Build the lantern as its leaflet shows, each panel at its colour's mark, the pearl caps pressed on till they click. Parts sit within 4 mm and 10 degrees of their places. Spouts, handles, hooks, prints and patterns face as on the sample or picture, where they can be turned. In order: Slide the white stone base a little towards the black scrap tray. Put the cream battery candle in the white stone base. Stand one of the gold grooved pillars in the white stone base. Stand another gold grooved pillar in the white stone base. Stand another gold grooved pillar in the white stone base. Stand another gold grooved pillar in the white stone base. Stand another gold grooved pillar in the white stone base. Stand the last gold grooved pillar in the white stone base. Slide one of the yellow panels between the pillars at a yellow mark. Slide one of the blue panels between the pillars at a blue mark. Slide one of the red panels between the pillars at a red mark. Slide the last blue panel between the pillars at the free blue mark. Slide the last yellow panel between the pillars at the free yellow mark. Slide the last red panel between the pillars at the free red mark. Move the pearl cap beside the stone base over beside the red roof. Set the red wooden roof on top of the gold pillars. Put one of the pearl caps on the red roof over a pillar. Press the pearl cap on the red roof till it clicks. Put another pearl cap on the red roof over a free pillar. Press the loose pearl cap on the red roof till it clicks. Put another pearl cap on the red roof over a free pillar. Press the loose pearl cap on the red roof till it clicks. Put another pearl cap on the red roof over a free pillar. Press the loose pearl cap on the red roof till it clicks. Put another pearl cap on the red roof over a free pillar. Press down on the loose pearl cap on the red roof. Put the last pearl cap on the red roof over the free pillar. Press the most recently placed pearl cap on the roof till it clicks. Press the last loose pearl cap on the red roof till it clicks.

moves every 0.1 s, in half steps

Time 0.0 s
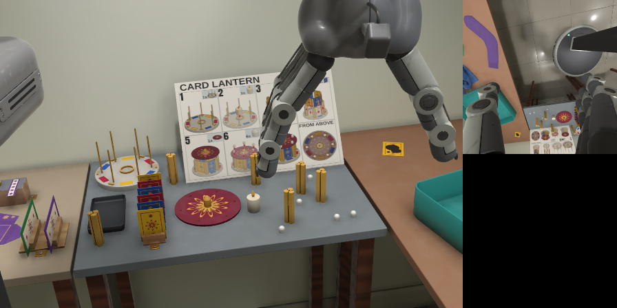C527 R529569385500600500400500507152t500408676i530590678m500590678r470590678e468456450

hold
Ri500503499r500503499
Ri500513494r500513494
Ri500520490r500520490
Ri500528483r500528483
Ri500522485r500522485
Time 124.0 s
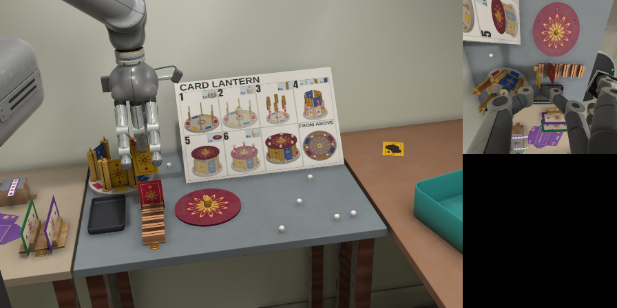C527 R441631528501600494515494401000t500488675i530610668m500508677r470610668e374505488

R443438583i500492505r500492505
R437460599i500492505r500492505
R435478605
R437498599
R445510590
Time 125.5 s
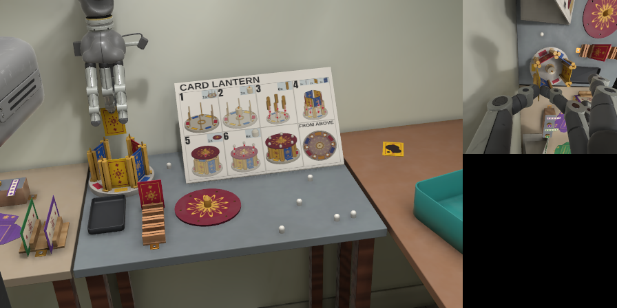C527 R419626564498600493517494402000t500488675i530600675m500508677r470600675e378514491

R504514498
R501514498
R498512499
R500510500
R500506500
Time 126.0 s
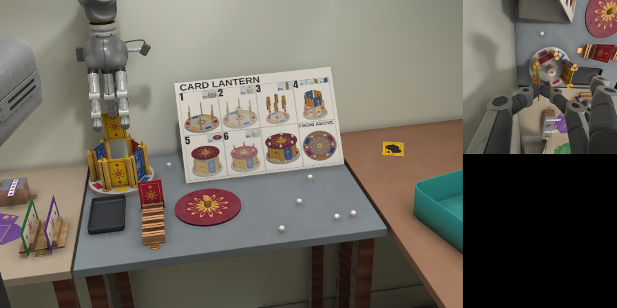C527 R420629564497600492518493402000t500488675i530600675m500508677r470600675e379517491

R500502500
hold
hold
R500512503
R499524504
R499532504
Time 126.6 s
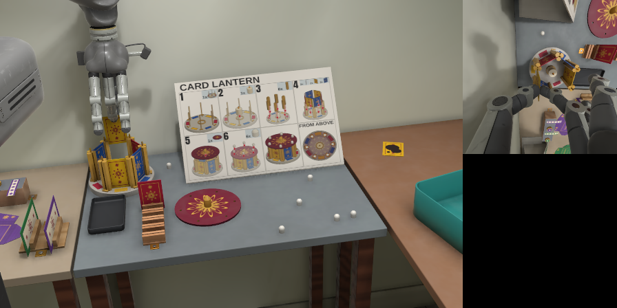C527 R419632564497600492518493402000t500488675i530600675m500508677r470600675e380519491

R500532503500500500500e507534504
R500536500e506536502
R500532500500500500500e509524502
R500520500
hold
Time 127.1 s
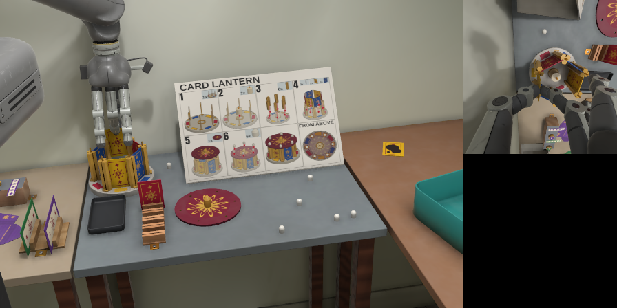C527 R419640565497600492518492402000t500488675i530600675m500508677r470600675e382526492

hold
hold
Rt500509496m500488495r500499500
Ri500502498r500502498
Ri500493503r500493503
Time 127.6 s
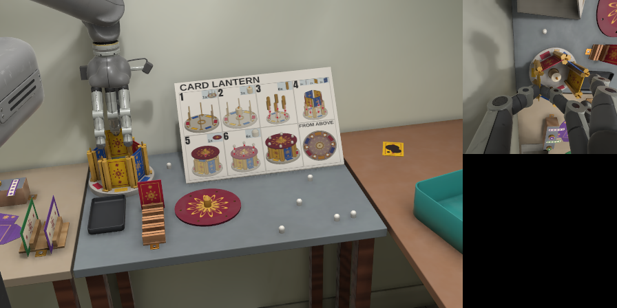C527 R419641565497600492518492402000t500488675i530600674m500508677r470599674e382526492

hold
Ri500493503
Ri500493503r500493503
Ri500494502r500494502
Ri500494502r500495502
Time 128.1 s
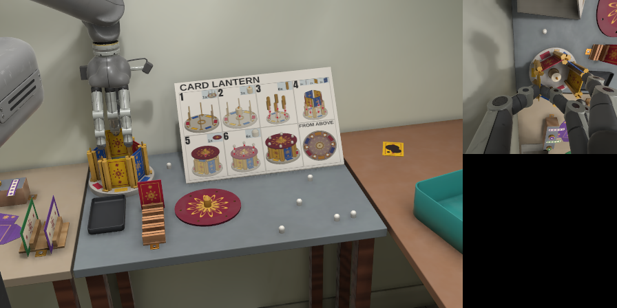C527 R419641565497600492518492402000t500488675i530589679m500508677r470588679e382526492

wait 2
Ri500502498r500502498
Ri500493502r500493502
hold
Ri500493502r500493502
Ri500493502r500493502
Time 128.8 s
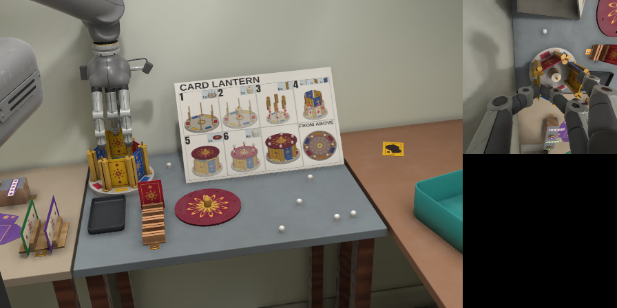C527 R419641565497600492518492402000t500488675i530579681m500508677r470580682e382526492

Ri500493502r500493502
Ri500493502r500493502
Ri500493502r500493502
hold
hold
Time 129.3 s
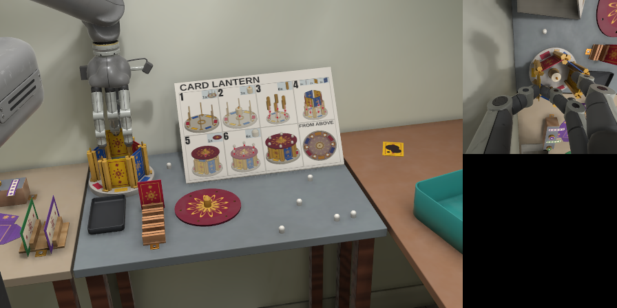C527 R419641565497600492517492402000t500488675i530570684m500508677r470571684e382526492

R500512500
R500522500
R501526498
R502520501
R502518501
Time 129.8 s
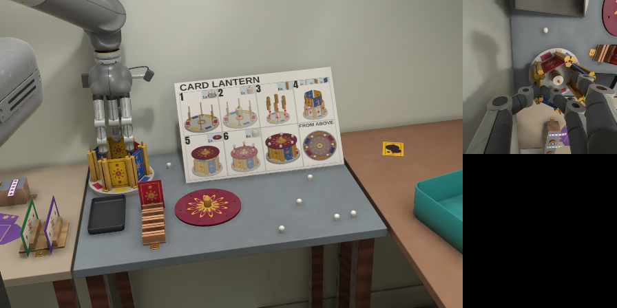C527 R419646565497600492517492402000t500488675i530570684m500508677r470571684e384529492

R500516500
R500510500
hold
hold
Rt500496500i500498500m500503500r500499500
Rt500496499
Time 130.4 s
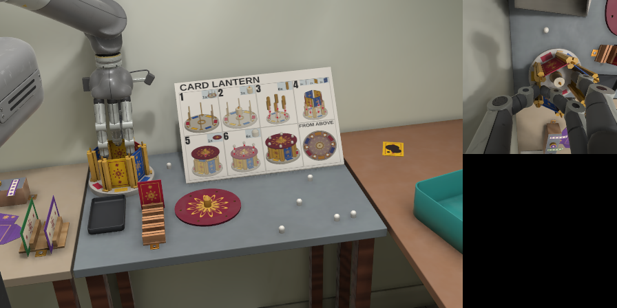C527 R419648565497600492518492402000t500488675i530569684m500509678r470570684e385531492

Ri500498500r500498500
Rt500496499i500498500m500503500
Rt500496501i500498500m500503500
Ri500498500m500504500r500498500
Ri500498500m500504501
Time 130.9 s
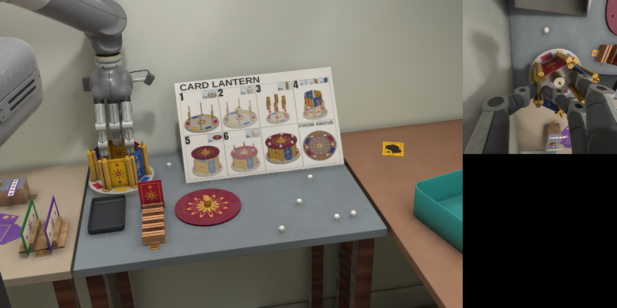C527 R419648565497600492518492402008t500482675i530566684m500513677r470568684e385531492

Rt500499501i500498500
Ri500498500r500498500
Ri500498500m500501500
Ri500498500
Ri500498500r500498500
R500496500i500498500
R500478500
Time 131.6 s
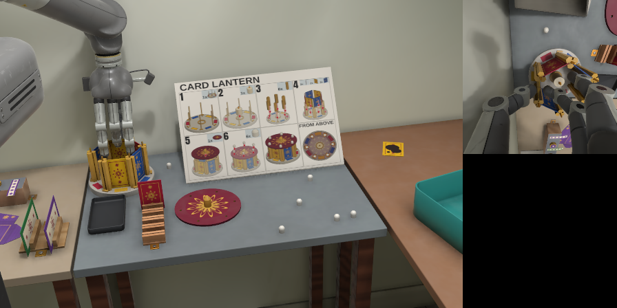C527 R419647564497600492517492402012t500481676i530562684m500516678r470564684e384531492

R500458500i500498500r500499500
R500450500r500499500
R501456498
R500474500i500498500r500499500
Rr500499500
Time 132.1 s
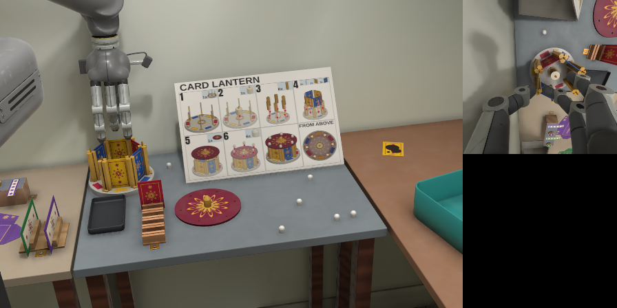C527 R419637565497600492517493402012t500481676i530560684m500516678r470563684e381523492

hold
Rr500499500
R501500496i500541489r500543486
R511500478i500557479r500559475
R524500457
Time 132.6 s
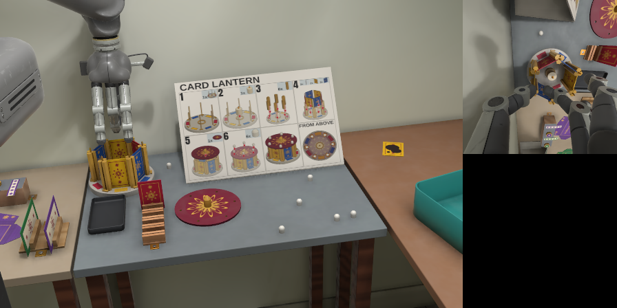C527 R421637561497600492518492402012t500481676i530603672m500516678r470608669e381522492

R538500435i500525486e475472492
R547498419i500513491r500510492
R552500407500500497500i500510493
R555502404i500507494r500503497
R552506402500502497500
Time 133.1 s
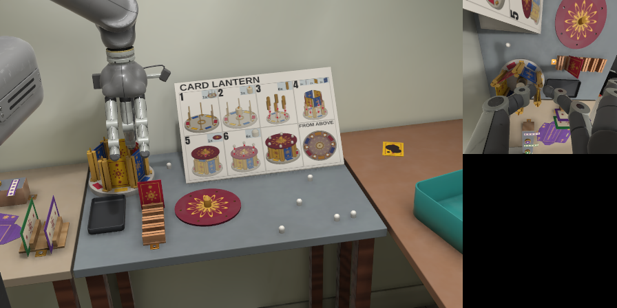C527 R435638538498600493517493402012t500481676i530623658m500516678r470624657e376512490

R550510403500502497500e495478496
R544514411498502496500i500504497e498492499
R539516422498502496500e504494501
R527518444i500502498e506502502
R518520468
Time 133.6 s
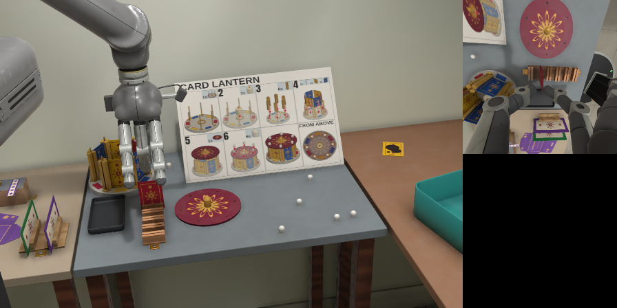C527 R445642517501600493516493401012t500481676i530625657m500516678r470624657e376508490

R508514485
hold
hold
R500512497501500498500
R500526497
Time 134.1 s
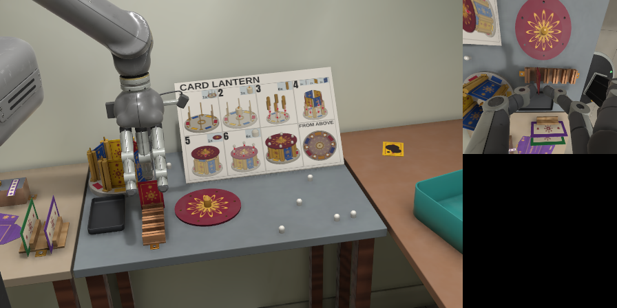C527 R445645516501600493516493401012t500481676i530624657m500516678r470624657e377510490

R500530497
R501526498
R500524500
R500522500
hold
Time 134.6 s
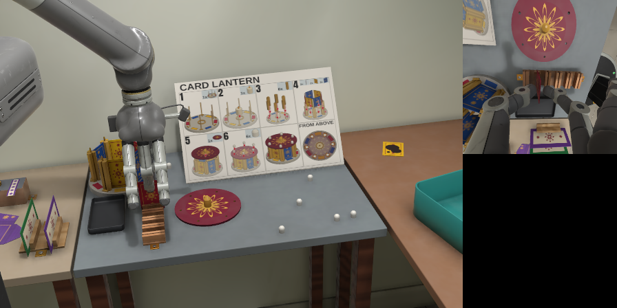C527 R446652516501600493516493401012t500481676i530624657m500516678r470624657e378516491

R500502500
hold
R500500500
Rt500504500m500496500
Rt500505500m500495500
Rm500495500
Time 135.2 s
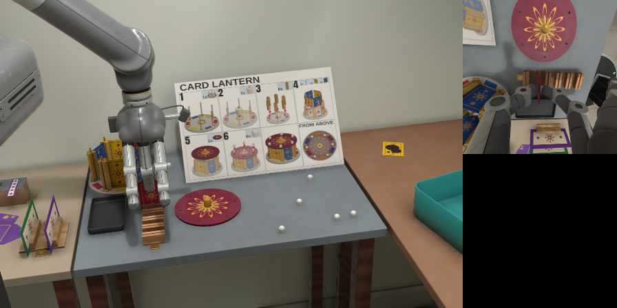C527 R446652516501600494516493401005t500485676i530624657m500513678r470624657e378516491

Rt500505500m500495500
Rt500505500m500495500
Rt500505500m500496500
R500498500t500502499m500497498r500500501
R500488500t500504497i500495504m500491495r500497503
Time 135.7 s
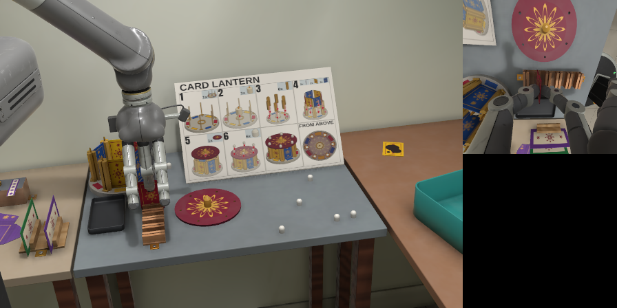C527 R446651516501600493516493401000t500488676i530624657m500509678r470625657e378516491

R500474500t500508496i500493506m500486493r500493506
R497464503500494500500t500508496i500493506r500493506
R492460503497484500500t500508496i500492506r500492506
R481456513499460502500i500492506m500487494r500492506
R470454522500438500500i500492506r500492506e476454485
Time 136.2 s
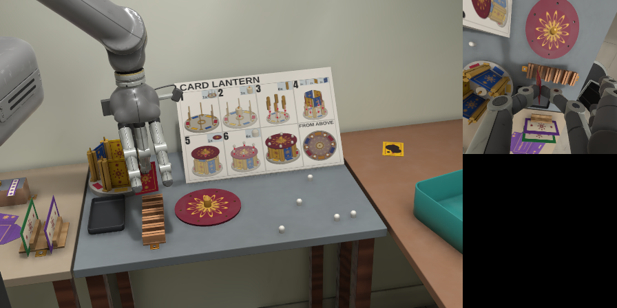C527 R443641518502600494537493407000t500489675i530613667m500508677r470613666e376507489

R461452527500424500500t500508497i500492505r500492505e472450481
R452452530500416500500i500492505r500492505
R449450537500414500500i500493504r500492505
R445452542500414500500i500493504r500492505
R441458546500414500500i500494503r500492504
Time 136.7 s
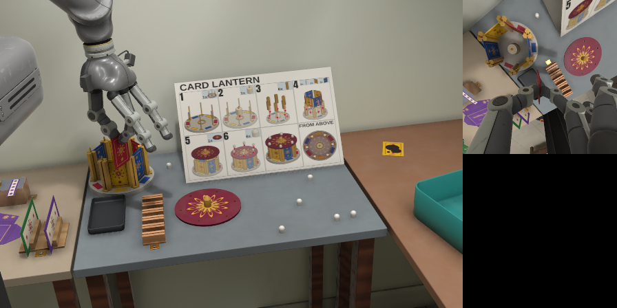C527 R429627528506600498592493462000t500489675i530602673m500508677r470602673e370492483

R441466546500414500500
R446478543500414500500i500496502
R452488540500414500500i500496502r500497501e505478494
R460496537500418500500
R464504532500424500500
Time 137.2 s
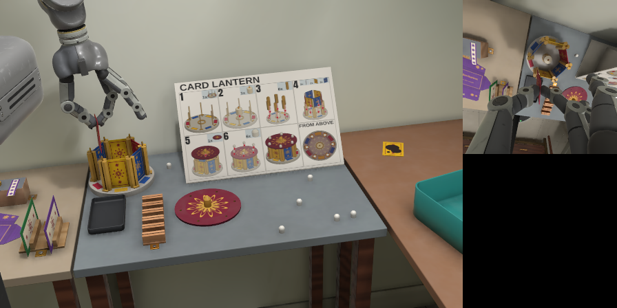C527 R415623539507600503591493542000t500489675i530596676m500508677r470595676e371483481

R475510523500440500500
R484514515499460502500
R492510506500480500500
hold
R500498500502500501500
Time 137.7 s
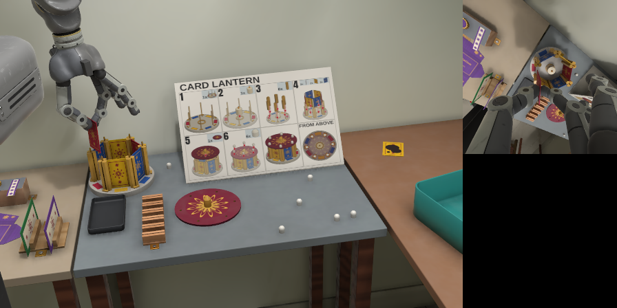C527 R412626542506600505577493564000t500489675i530596676m500508677r470595676e374483482

hold
hold
R496508502501502498500
R495514503504502495500
R495518503504500495500
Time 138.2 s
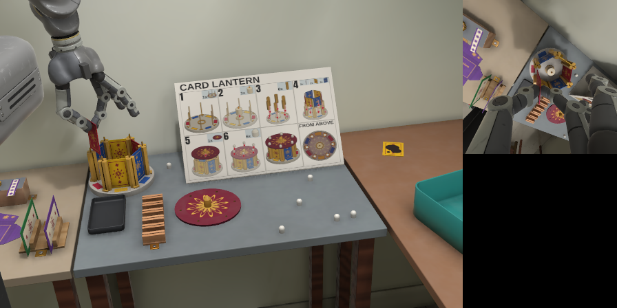C527 R411628543507600506577490563000t500489675i530596676m500508677r470595676e374484482

R497516503503500497500
R499516502
R500514500
R500512500
R500510500
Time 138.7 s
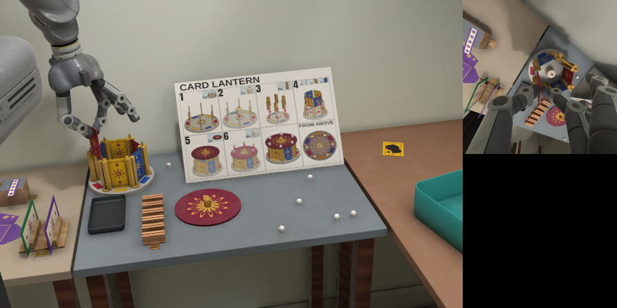C527 R411631543508599507577489563000t500489675i530596676m500508677r470595676e373487483

R498508499
R500506497
hold
hold
R500494497
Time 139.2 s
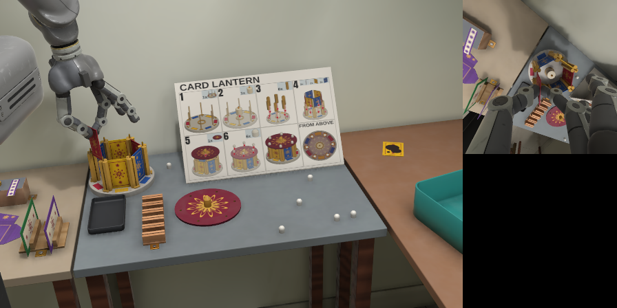C527 R411631543508599507577489563000t500489675i530596676m500508677r470595676e373488483

R500484497
R501486498503500500500
R501494498
hold
hold
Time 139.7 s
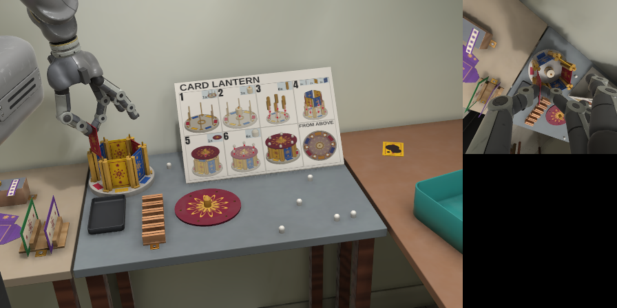C527 R411629543508599508577488563000t500489675i530596676m500508677r470595676e373485482

R500504500
R501508498499498502500
R501512498
R501512498
R500508500
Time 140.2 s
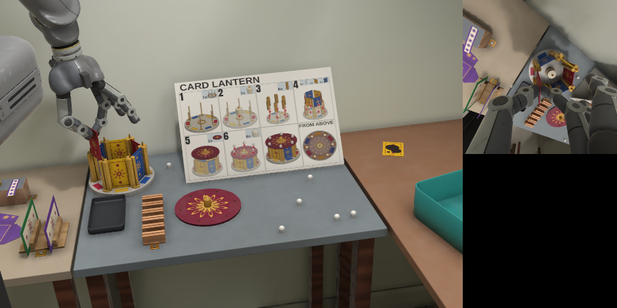C527 R411632543507599508576489564000t500489675i530596676m500508677r470595676e374487483

hold
hold
hold
R501522498501500498500
R500546497505500497500
R497560497514500483500
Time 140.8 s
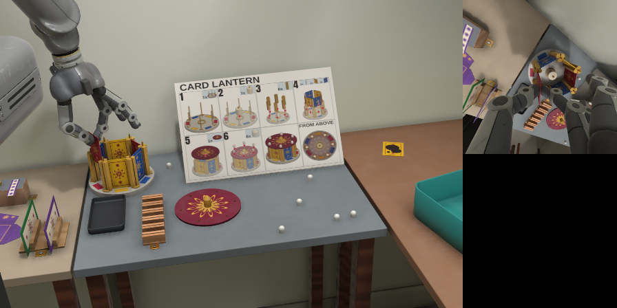C527 R411637543509599509576487564000t500489675i530596676m500508677r470595676e374490485

R495558496525500471500
R492546493524500473500
R495534496517500480500
R501526498
R500522500
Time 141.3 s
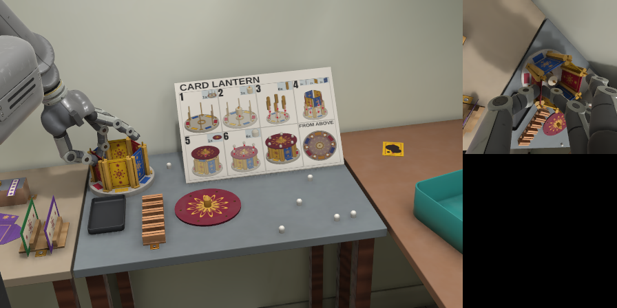C527 R411649542527593524572464560000t500489675i530596676m500508678r470595676e363500482

R499512502
hold
hold
hold
Rt500504498m500493497
Rt500500501m500499500
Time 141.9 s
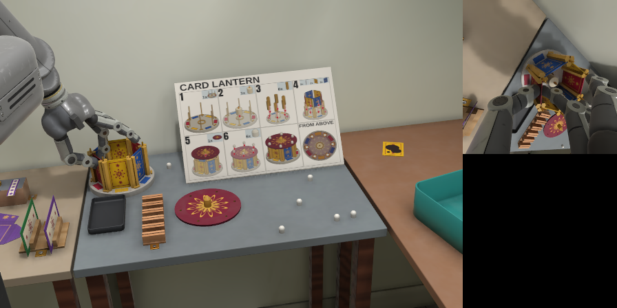C527 R410650542527593525572464560000t500489675i530596676m500509678r470595676e364501482

Rt500498500m500501500
R500498500t500497500m500502500
R503474500500504500500t500496500m500503500
R504448501499512502500t500491500i500508496m500508499r500508496
R510446506498534506500t500485501i500517490m500514500r500517491
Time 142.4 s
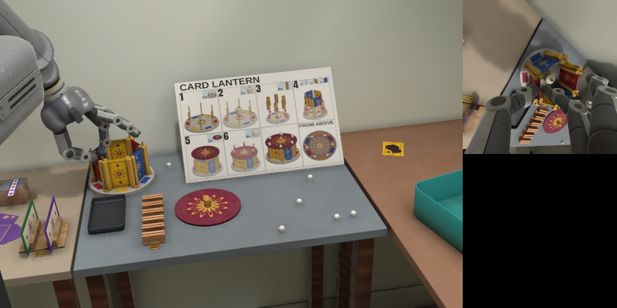C527 R411645542527593524574464557006t500484675i530597676m500514678r470596675e361498480

R516458512498558511500i500517490r500517490
R524472515498574514500i500516489r500516489
R532478518500584516500i500514490r500514490
R540484521504588517500i500510492e521544521
R549488527507588517500i500507495r500507495e539542531
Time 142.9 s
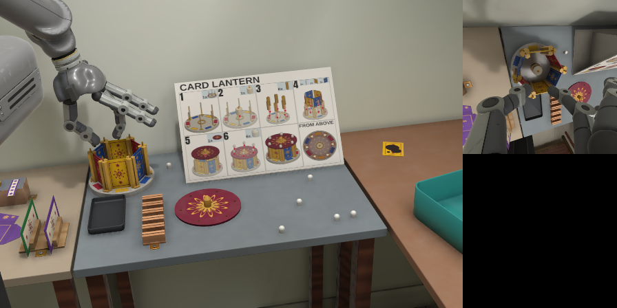C527 R418636546524597505597477493031t500472676i530621660m500526678r470622659e356509479

R557494532508588515500
R565496535511588515500
R563498534515588513500r500502498
R556500530516588509500i500501499
R547502525517586505500i500501499
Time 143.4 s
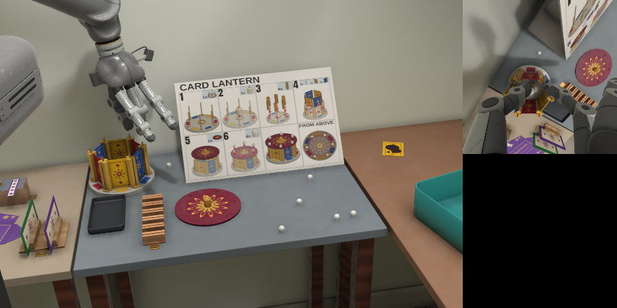C527 R434635555513599500560492420031t500472676i530624658m500526678r470623659e371518488

R540504524517584502500r500503497e514538505
R531510519516572500500
R524514513511552499500i500502498
R512510508507530498500
R504506501504512498500
